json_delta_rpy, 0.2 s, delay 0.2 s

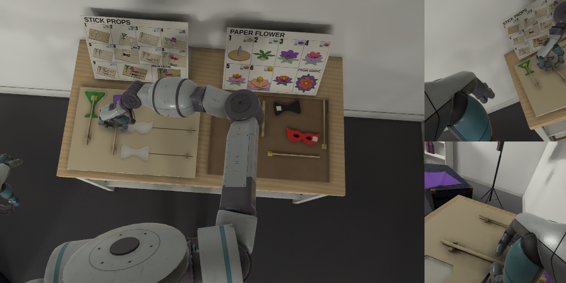R 632 168 19, -28 6 -96, 23 97 -1, 5, tips 24 40 133, 26 76 136, 8 54 91. L 403 465 271, 0 0 -100, -100 0 0, 119, tips 21 14 152, 30 -130 154, 6 -130 154. Base. Camera 162 -167 1504, 23 -4 -97, -13 -99 1

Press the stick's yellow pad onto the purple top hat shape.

{"right": {"position": {"x": 12.3, "y": -2.6, "z": 8.4}, "grip": 0.00, "thumb": {"thumb_x": -0.1, "thumb_y": 5.2, "thumb_z": 0.0}, "index": {"index_x": 0.2, "index_y": -4.6, "index_z": 0.1}}}
